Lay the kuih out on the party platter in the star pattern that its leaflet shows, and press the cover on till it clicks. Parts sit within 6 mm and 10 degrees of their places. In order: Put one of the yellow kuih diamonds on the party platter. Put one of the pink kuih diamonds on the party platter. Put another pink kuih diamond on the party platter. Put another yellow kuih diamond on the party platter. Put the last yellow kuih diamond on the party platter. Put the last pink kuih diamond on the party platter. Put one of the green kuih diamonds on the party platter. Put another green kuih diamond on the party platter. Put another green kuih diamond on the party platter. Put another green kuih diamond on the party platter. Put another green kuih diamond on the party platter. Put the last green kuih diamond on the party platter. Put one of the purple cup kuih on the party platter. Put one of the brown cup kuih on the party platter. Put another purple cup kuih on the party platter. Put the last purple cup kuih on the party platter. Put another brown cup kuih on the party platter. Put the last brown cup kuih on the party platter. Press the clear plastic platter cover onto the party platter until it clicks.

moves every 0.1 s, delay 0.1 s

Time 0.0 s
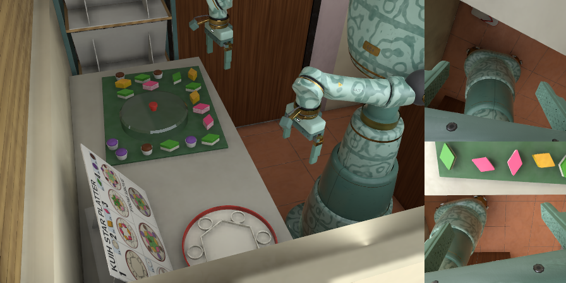C543 R504699562500600501452499588110e549623613 L559710459500600499452501588110e631659463

hold
R508501495
R519503488
R531505480
R540507474 L501499500
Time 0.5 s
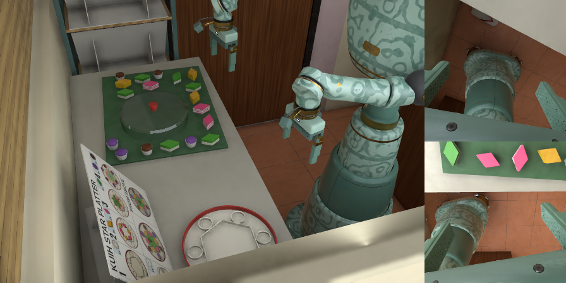C543 R511700557500600501452499588110e550624613 L559710459500600499453501588110e631659463

R545508470
R547509469
R547509470
R547508469499500500500
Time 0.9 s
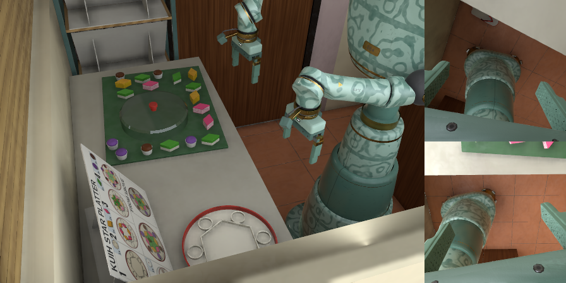C543 R531704543500600501452499588110e552630609 L559710459500600499453501588110e631659463

R547508469
R547509469
R542508473
R534506478
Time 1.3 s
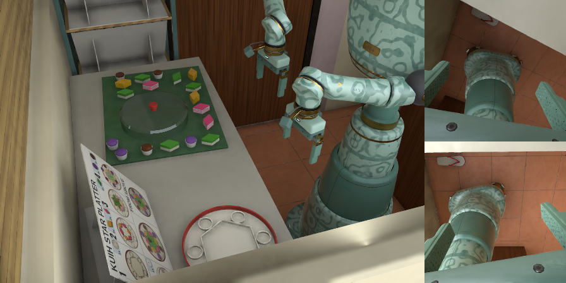C543 R550708530499600500452499588110e554638601 L559710459500600499453501588110e631659463

R521503486499500499500
R508501495
hold
R500500500
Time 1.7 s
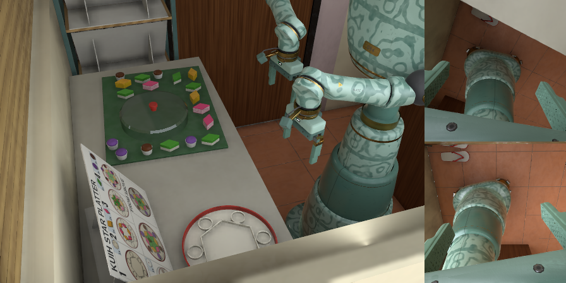C543 R556709527500600500452500588110e555641598 L559710459500600499453501588110e631659463

hold
Le500500495
Le500499487
Le500498484
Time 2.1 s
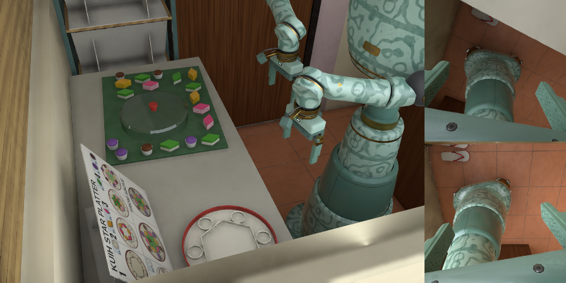C543 R556709526500600500452500588110e555641598 L559710459500600499453501588110e631659460

hold
hold
hold
B500500499
B502498494
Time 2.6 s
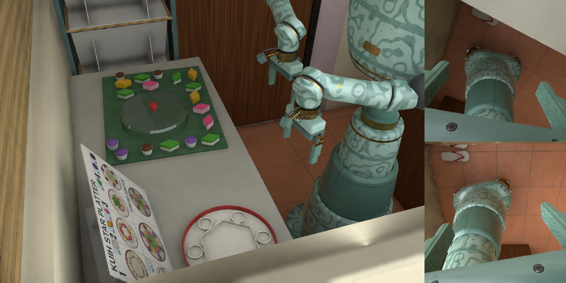C543 R556709527500600500453500588110e555641598 L559710459500600499453501588110e631659458

B505496486
B508493477
R499500501 B511491468
B513488460
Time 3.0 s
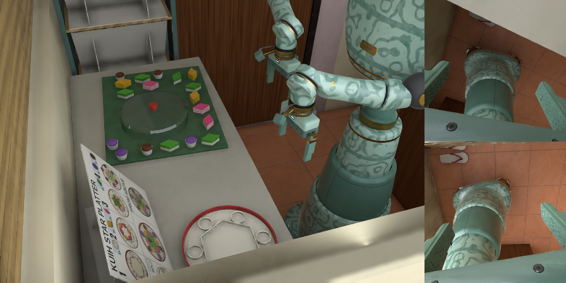C543 R553709532500600500457500590110e556641604 L552710464500600499457501590110e623659460

B516485452
B518483445
B520482438
B522480432
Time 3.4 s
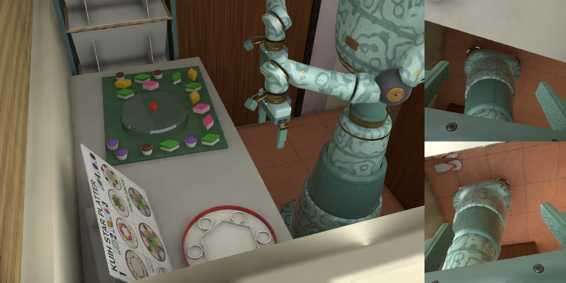C543 R546709548500600500471500596110e560641620 L535710481500600499471501596110e603659467

B523478427
B524476424
B525475421
B526475419
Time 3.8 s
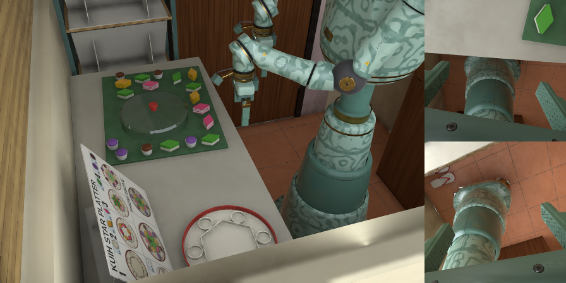C543 R540709572500600500493500600110e571641640 L515710510500600499493501600110e578659481

B527475418
B526475418
B525475420
B525475422
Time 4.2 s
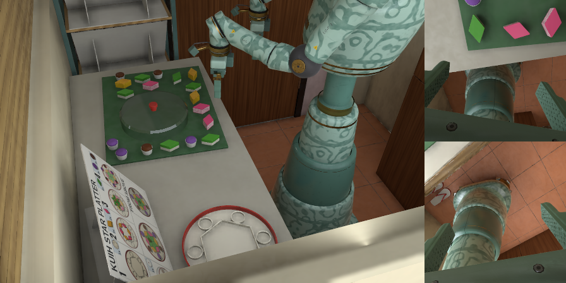C543 R541709604500600500521500598110e587641659 L500710551500600499521501598110e555659503

B525477425
B523478429
B521480434
B519482440
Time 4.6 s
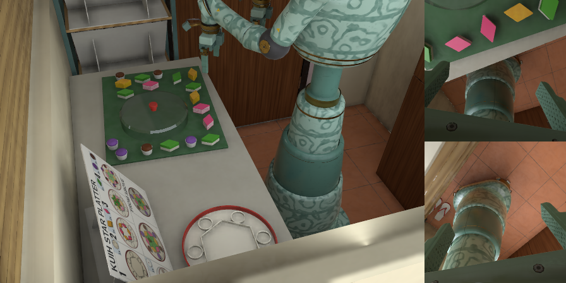C543 R547709626500600499539501592110e605641672 L496710581499600499539501592110e539659526

B517484447
B515486455
B513489463
B510491471
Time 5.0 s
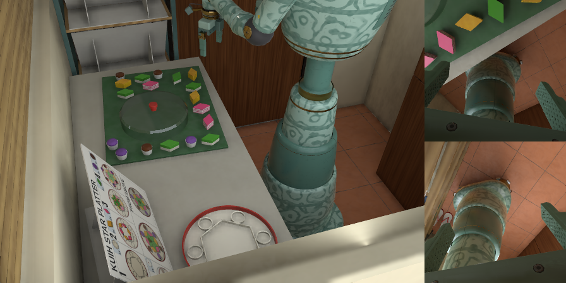C543 R555709641500600499553501585110e617641678 L498710605499600499553501585110e532659543

B507494479
B504497488
hold
hold
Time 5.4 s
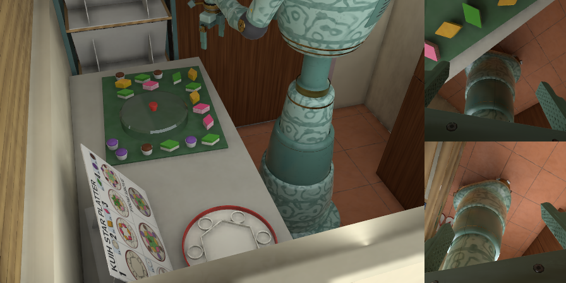C543 R558709647500600500557501582110e621641679 L499710614499600499557501582110e531659548

hold
hold
hold
L496498504500501500460
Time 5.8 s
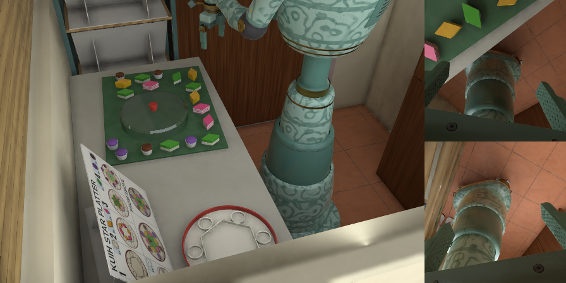C543 R558709646500600500557500582110e621641679 L499710613499600500557501582110e531659548

L490494507500502500460
L484484512500503500460
L480474516500505500480
L479466517500506500500
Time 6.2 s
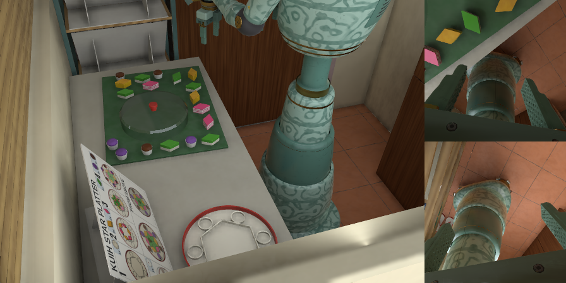C543 R558709646500600500557500582110e621641679 L494705617499600500560501580050e526654554

L480461517500507500500
L480460516500507500500
L480460516500507500500
L479464516500507500500
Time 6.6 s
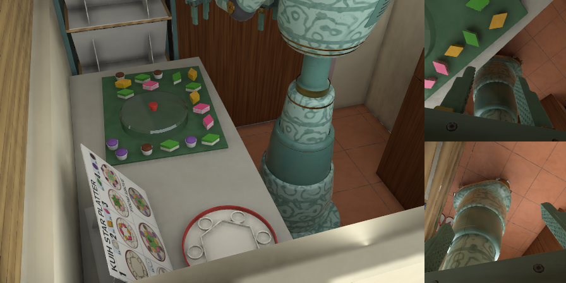C543 R558709646500600500557500582110e621641679 L485689625500600500568501573050e520645564

L480471516500505500500
L484481514500503500500
L489491510501502500500
L494497504
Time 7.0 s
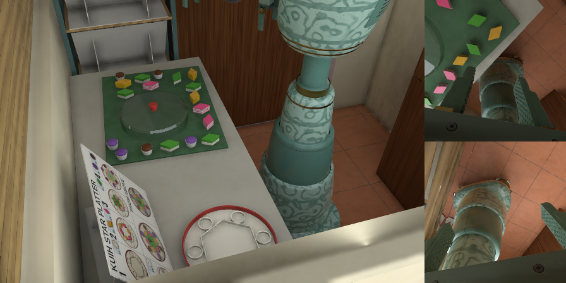C543 R558709646500600500557500582110e621641679 L477678631500600499573500568050e514635571

hold
L500499500500500500500
hold
hold
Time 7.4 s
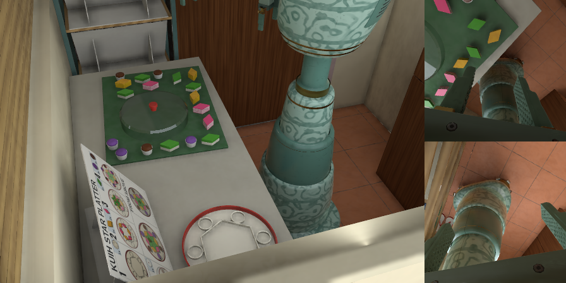C543 R558709646500600500557500582110e621641679 L476677632500600500573500568050e513635571

hold
R500502500 L500502499
R500507499e500507500 L500507499e497507498
R501512499e500513501 L500512500e498513499
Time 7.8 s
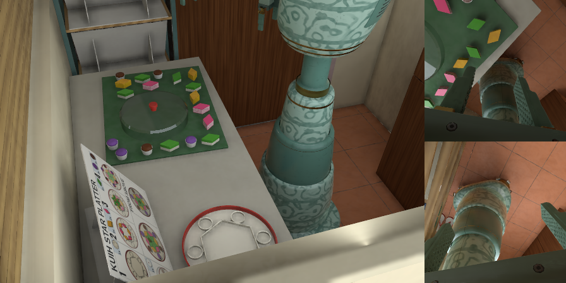C543 R558709646500600500557500582110e621642679 L476678632500600500573500568050e513636570

R501516500e500517501 L500516500e499518500
R500519501e500519500 L500519500e500520500
R500523500e500522499 L500524499e500522499
R500525499e499522499 L500525500e500522499
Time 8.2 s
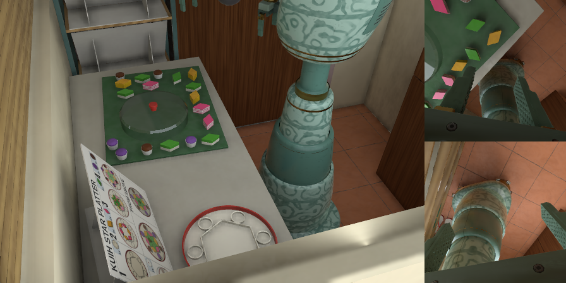C543 R558717646500600500557500582110e621650679 L476686632500600500573500568050e513644570

R500522499e499521500 L500522500e499522500
R500521500e500521501 L500521500e500522500
R500519500e500521501 L500520499e500522500
R501520500e500520501 L501520500e500522500
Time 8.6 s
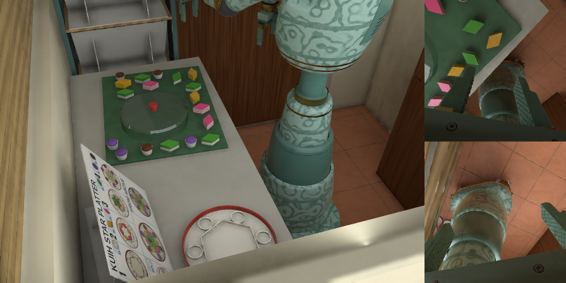C543 R558728646500600500557500582110e621660679 L476697632500600500573500568050e512654570

R501519500e500520501 L501519500e500522500
R500520500e499521501 L500520499e500522500
R500519499e499521501 L500519499e500522501
R500520499e499521501 L500521500e499522501
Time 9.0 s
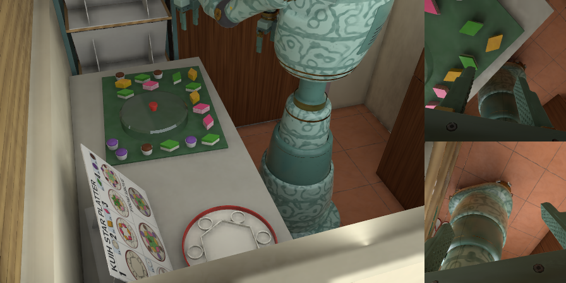C543 R558736646500600500557500582110e621669679 L476705632500600500573500568050e512664570

R500520500e499521501 L501520500e499522501
R501519500e500520502 L500519500e500522501
R501519500e500520501 L500519500e500523501
R500521500e499521501 L500521499e500523501
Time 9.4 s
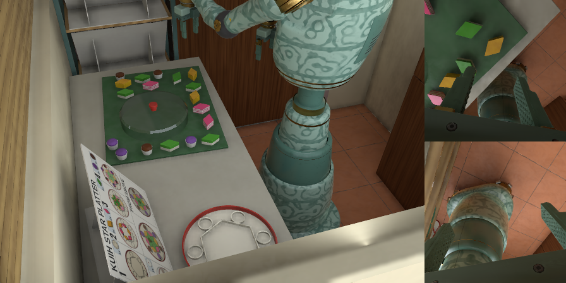C543 R558745646500600500557500582110e621677680 L476714632500600500573500568050e512673571

R500520500e499521501 L500520499e500523501
R500519500e499521502 L500519500e499523501
R500520500e499522502 L501520500e499524501
R500520500e499522502 L500520500e500524501
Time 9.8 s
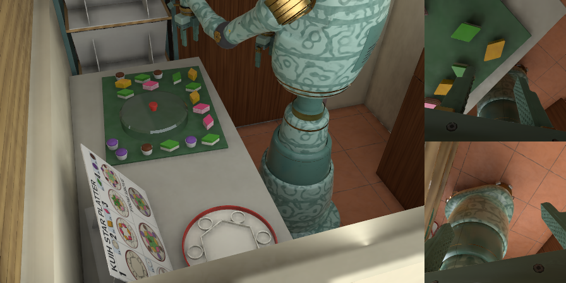C543 R558754646500600500557500582110e620687680 L476723632500600500573500568050e512684571

R500520500e499522501 L500520500e500524501
R500520500e499522501 L500520500e500524501
R500520499e499521502 L501520499e500524501
R500519499e499520502 L501518500e500524502
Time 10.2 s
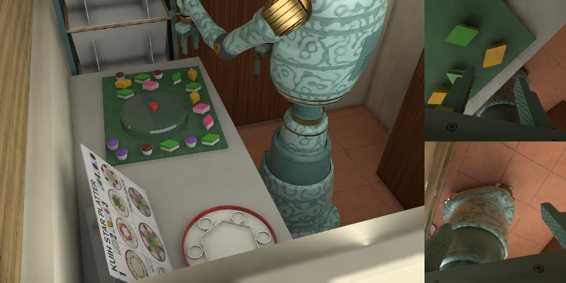C543 R558763646500600500557500582110e620696681 L476732632500600500573500568050e512694571

R500516500e499520503 L500515500e501523503
R500511500e499517503 L500511500e502520504
R500505500e499510502 Le501512503
hold
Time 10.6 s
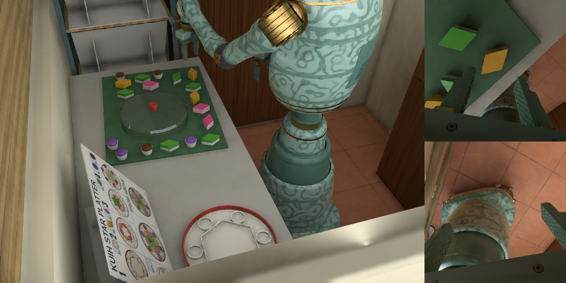C543 R557769646500600500557500582110e620703682 L476738632500600500573500568050e513703572

hold
R501501499
hold
hold
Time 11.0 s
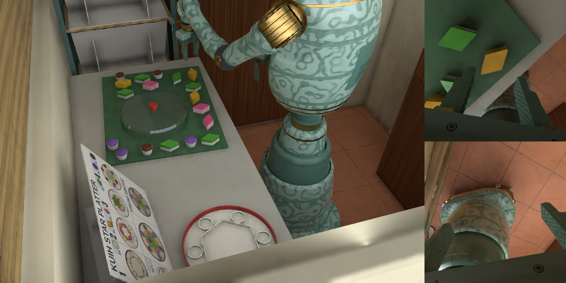C543 R558769646500600500557500582110e620703682 L476738632500600500573500568050e513702572

L501498499500503500500
L501496498500506500500
L501500499500511500500
L501505499500516500500
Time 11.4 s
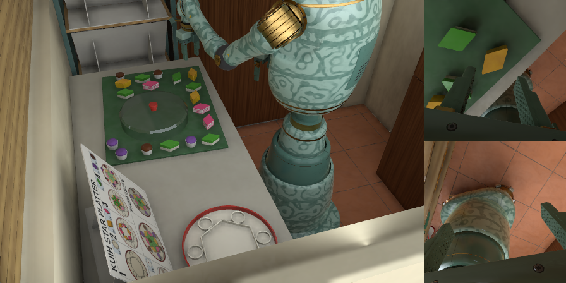C543 R558769646500600500557500582110e620703682 L476737632500600500578500563050e512703572

L501507498500518500500
L501507499501519500500
L501506499501519500500
L500506499500519500500
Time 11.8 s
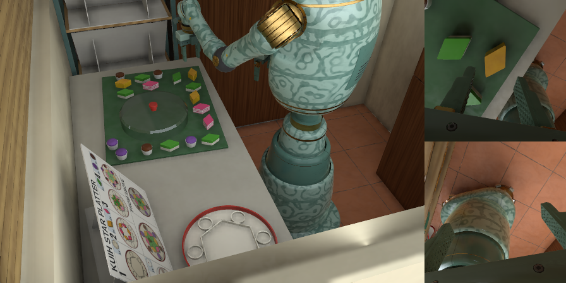C543 R558769646500600500557500582110e620703682 L476740631500600500592500539050e510703569

L501506499500518500500
L501506499500518500500
L501506499500519500500
L500506499501519500500
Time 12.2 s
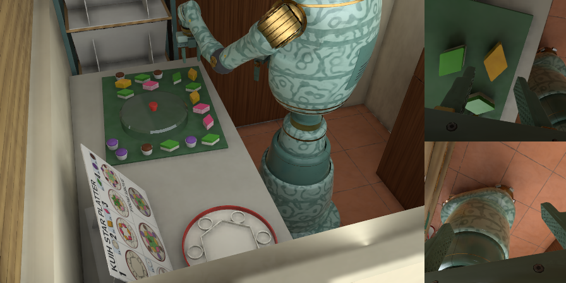C543 R558769646500600500557500582110e620703682 L477743631500600500599500512050e508703568

L500506499501519500500
L501506499500518500500
L501506499500518500500
L501507499501518500500
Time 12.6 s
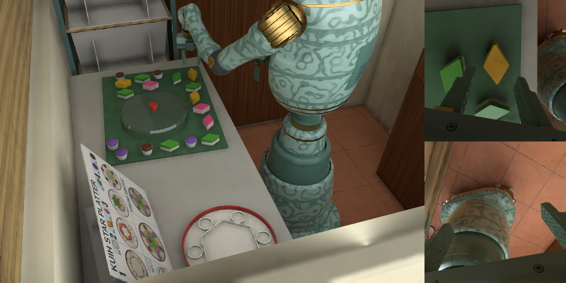C543 R558769646500600500557500582110e620703682 L477746631500600500599500484050e507704566

L501509499501513500500
L501510499500507500500
L500507499500503500500
hold
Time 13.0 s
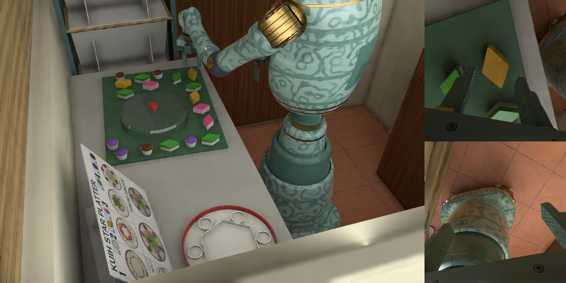C543 R558769646500600500557500582110e620703682 L477750630500600500594500467050e506704564

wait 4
L501499500
hold
hold
hold
